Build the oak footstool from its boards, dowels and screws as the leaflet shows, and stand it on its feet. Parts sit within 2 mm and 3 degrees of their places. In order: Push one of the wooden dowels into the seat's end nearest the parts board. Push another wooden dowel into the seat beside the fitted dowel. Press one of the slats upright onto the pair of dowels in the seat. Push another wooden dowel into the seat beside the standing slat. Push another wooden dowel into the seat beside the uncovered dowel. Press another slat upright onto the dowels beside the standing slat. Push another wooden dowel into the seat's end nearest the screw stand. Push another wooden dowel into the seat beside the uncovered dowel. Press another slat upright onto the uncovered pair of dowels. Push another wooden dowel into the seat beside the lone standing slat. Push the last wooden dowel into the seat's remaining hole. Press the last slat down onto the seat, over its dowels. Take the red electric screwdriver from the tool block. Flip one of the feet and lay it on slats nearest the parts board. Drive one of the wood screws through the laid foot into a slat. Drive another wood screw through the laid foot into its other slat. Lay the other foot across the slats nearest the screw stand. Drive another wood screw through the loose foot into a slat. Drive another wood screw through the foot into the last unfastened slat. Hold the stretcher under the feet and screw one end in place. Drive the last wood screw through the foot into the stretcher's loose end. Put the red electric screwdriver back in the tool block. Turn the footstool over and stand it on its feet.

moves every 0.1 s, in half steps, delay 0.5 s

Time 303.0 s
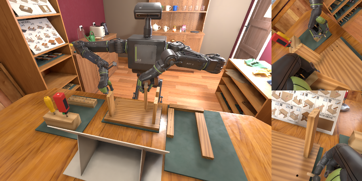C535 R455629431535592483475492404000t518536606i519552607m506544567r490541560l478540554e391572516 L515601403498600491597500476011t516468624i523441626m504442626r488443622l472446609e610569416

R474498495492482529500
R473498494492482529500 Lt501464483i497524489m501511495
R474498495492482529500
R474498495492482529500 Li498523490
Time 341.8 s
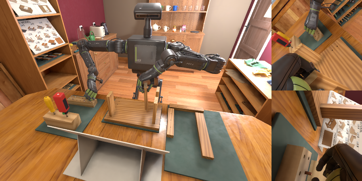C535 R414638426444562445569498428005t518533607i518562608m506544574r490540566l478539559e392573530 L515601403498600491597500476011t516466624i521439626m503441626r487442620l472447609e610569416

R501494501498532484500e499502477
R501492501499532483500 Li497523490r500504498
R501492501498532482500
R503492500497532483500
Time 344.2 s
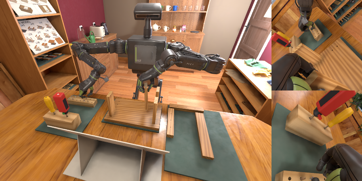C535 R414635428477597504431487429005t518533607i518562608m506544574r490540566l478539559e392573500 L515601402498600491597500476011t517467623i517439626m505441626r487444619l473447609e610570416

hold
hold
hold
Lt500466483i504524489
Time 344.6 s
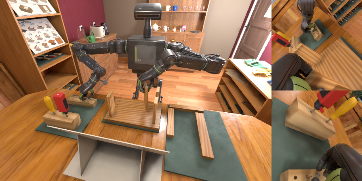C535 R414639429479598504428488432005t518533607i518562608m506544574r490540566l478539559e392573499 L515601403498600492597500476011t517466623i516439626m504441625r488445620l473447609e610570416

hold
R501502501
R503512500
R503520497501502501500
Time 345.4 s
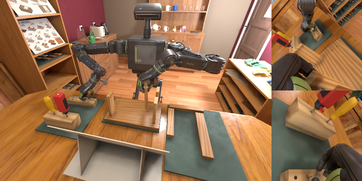C535 R414640428479598504428488432005t518533607i518562608m506544574r490540566l478539559e393573499 L515601403498600491597500476011t517466624i519439626m505441626r488444620l473447609e610570416

hold
Rt500499500
hold
Lt499466483i500524490
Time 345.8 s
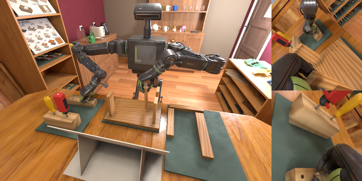C535 R415644428479598505428488432005t517533607i518562608m506544574r490540566l478539559e393575497 L515601402498600491597500476011t517466624i519439626m505441626r488444620l473447609e610570416

hold
Li497522491l503501499
Rt500505500i500495500 Li491515494
Lt504463483
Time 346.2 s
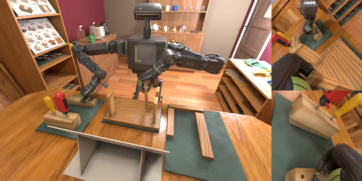C535 R415644428479598505428488432005t517532606i518562608m506544574r490540566l478539559e393575497 L515601402498600491597500476011t517466624i519439626m505441626r488444620l473447609e610570416

Ri501495500 Lt505463483i494518492m500509496l503499500
Ri501495500
Ri501495500
Rt500497500i500499500 Lt505465483i497521491m500510496l502498500
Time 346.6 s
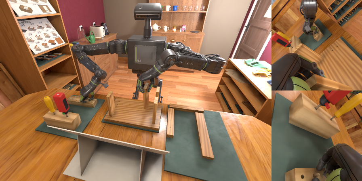C535 R415644428479598505428488432004t517533606i518561608m506544574r490540566l478539559e393575497 L515601403498600491597500476012t513469624i526442626m505441626r487440621l473447609e610570416

Rt501500498i500499498m500500499r500501499
Ri500499498m500500497r500500497l501500497
R501494501t500503499i500497499 Lt505464483l502499500
R501482501m500500497r500500497
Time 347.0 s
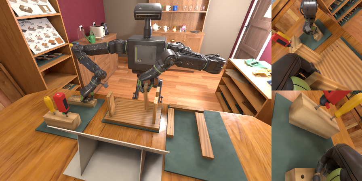C535 R415644428479598505428488432000t517537607i519555608m506544574r490540566l478539559e393575497 L515601403498600491597500476012t514468624i523441626m505441626r487440621l473447608e610570416

R501466501m500500497r500500497l500500498
R503454503i500497499m500500497 Lt506463482i492521490r501507497l501499500
R514448502t500503499m500500497r500501498l500501498
R547456506500498500500
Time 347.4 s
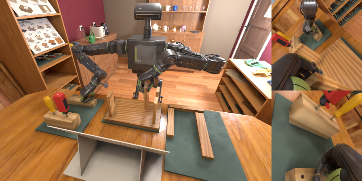C535 R415644428479598505428488432000t518536605i519554607m507544571r490540563l479539557e393575497 L515601403498600491597500476012t515468624i528442626m504441626r487440621l474445609e610570416

R580470509 Li501522490r500503499l498499500
R598484510500496500500e524494421
R604496509
R605498511501496501500e548502399 Li495524489r500504499
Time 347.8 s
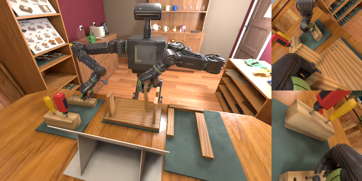C535 R416635428479598505427488432000t517536606i519553608m507544568r490540560l479540555e393572498 L515601403498600491597500476011t516467624i519440626m504442626r488443620l474444609e610570416

R607500512503496500500t501503499i501497498r500501499
R607498512501496499500e576464393 Le501500499
R604502512501496499500e591442394 Lt500465482r501505498
R592512510e595448408
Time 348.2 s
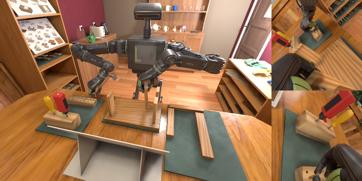C535 R435631429479598504429488431000t517536606i519553608m507544567r490541560l479540554e398572483 L515601402498600491597500476011t520467624i526440626m504442626r488443620l473443609e610569416

R575528510500498500500e590470428
R544538506500498500500e569484452
R516542504e536498476
R503526503e511502491
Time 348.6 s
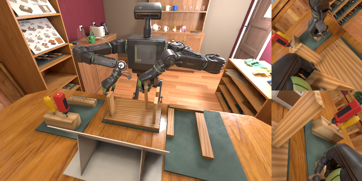C535 R458631431479598503432488428000t518536606i519553608m507544567r490542559l479540554e414566460 L515601402498600491597500476011t520467624i524440626m504442626r487444620l472443609e610570416

Re501500499
Lt499465483
hold
hold
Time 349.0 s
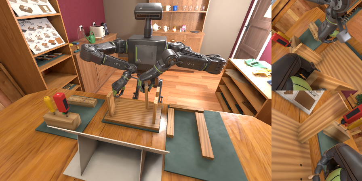C535 R469639432478598503432487427000t518536606i519553608m507544567r490542559l479540554e429562448 L516601402498600491597500476011t520467624i524440626m504442626r488444620l472443609e610570416

hold
R496506499
R493512496
R494508497
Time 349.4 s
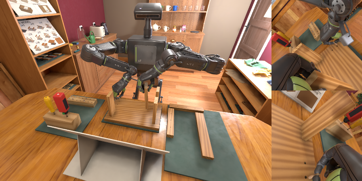C535 R470640433479598503432488427000t518536606i519553608m507544567r490542559l479540554e429562448 L516601402498600491597500476011t519467624i524440626m504442626r488444620l472443609e610570416

Lt498465483i496525489
hold
hold
Lt499466483i502522491
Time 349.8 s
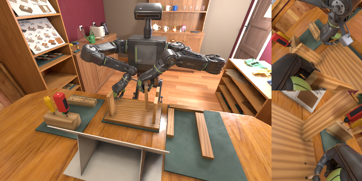C535 R469642432479598503432488427000t518536606i519553608m507544567r490542559l479540554e429563448 L516601402498600491597500476011t519467624i524440626m504442626r488444620l472443609e610570416

hold
R499500501
Li498525489
hold
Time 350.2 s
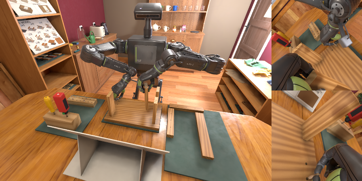C535 R469642432479598503432488427000t518536606i519553608m507544567r490542559l479540554e428563448 L516601402498600492597500476011t517467624i517439626m504442626r488445619l472443609e610570416

hold
Li500523490
hold
hold
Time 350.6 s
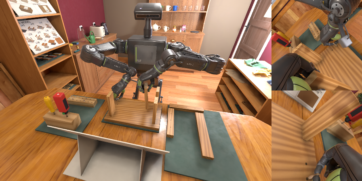C535 R468642432479598503433488427000t518536606i519553608m507544567r490542559l479540554e428563448 L516601402498600492597500476011t517467624i522440626m504441626r488443620l472443609e610570416

Li496525489
hold
hold
Li500522490
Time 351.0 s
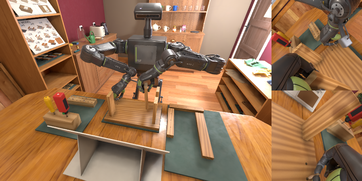C535 R468642432479598503432488427000t518536606i519553608m507544567r490542559l479540554e428563448 L516601402498600492597500476011t516467624i524440626m504441626r488443620l472443609e610570416

hold
hold
R503498503t501504498m500500499l500501499
R506500503i500496498r500501499
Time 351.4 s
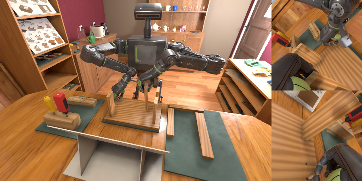C535 R468642432479598503432488427000t518536606i519553608m507544567r490542559l479540554e428563448 L516601402498600492597500476011t515467624i519440626m504442626r488443620l472443609e610570416

R503502503m500500498
R499504504l500500499 Lt503465483i498523490
R494504503r499500499
R494504503 Li495524489
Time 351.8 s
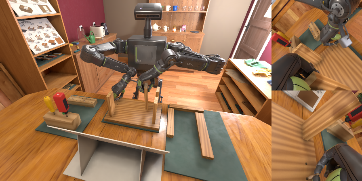C535 R469642432479598503432488427000t518536606i519553608m507544566r490542559l478541554e429563448 L516601402498600492597500476011t515467624i521440626m504441626r488443620l472443609e610570416

R497506503 Lt504463482i490524487r501508496
R500506503
Lt506463482i496522489
Rt500503499i500498499 Lt507462482i499520491r501505498
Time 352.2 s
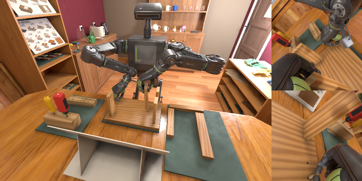C535 R469643432479598503433488427000t518537606i519553608m507544565r490542558l478541552e429564448 L516601402498600492597500476011t514469624i530444625m504442626r487441621l472443609e610570416

hold
Rt501504499 Li496522490r500504498
Ri501497499 Lt505462482i491523488r500506497
R500500500
